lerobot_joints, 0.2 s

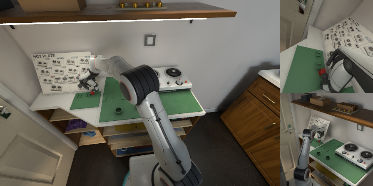R joints -30 35 75 16 46 -59, 657 449 48, 0 0 -100, 50 87 0, 19, tips 24 38 154, 24 95 156, 9 61 105, -14 57 94, -31 55 85. Torso joints 443. Base. Head -7 46. Camera 22 148 631, 69 -8 -72, -12 -99 0
{"j1.pos": -30.4, "j2.pos": 35.4, "j3.pos": 75.5, "j4.pos": 16.1, "j5.pos": 45.6, "j6.pos": -58.7, "grip.pos": 14, "thumb_x.pos": 24.0, "thumb_y.pos": 38.0, "thumb_z.pos": 154.2, "index_x.pos": 24.1, "index_y.pos": 94.6, "index_z.pos": 156.2, "middle_x.pos": 9.3, "middle_y.pos": 61.4, "middle_z.pos": 105.4, "ring_x.pos": -13.8, "ring_y.pos": 57.1, "ring_z.pos": 93.8, "little_x.pos": -30.5, "little_y.pos": 55.4, "little_z.pos": 84.7, "t1.pos": 443.4, "forward.pos": 0.0, "left.pos": 0.0, "turn_left.pos": 0.0, "pan.pos": -6.9, "tilt.pos": 45.8}

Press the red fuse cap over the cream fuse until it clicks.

{"j1.pos": -30.4, "j2.pos": 35.3, "j3.pos": 75.6, "j4.pos": 16.2, "j5.pos": 45.5, "j6.pos": -58.8, "grip.pos": 14, "thumb_x.pos": 24.1, "thumb_y.pos": 38.1, "thumb_z.pos": 154.2, "index_x.pos": 23.7, "index_y.pos": 94.5, "index_z.pos": 156.0, "middle_x.pos": 9.3, "middle_y.pos": 61.3, "middle_z.pos": 105.4, "ring_x.pos": -13.8, "ring_y.pos": 57.1, "ring_z.pos": 93.8, "little_x.pos": -30.3, "little_y.pos": 55.4, "little_z.pos": 84.8, "t1.pos": 443.4, "forward.pos": 0.0, "left.pos": 0.0, "turn_left.pos": 0.0, "pan.pos": -6.9, "tilt.pos": 45.8}
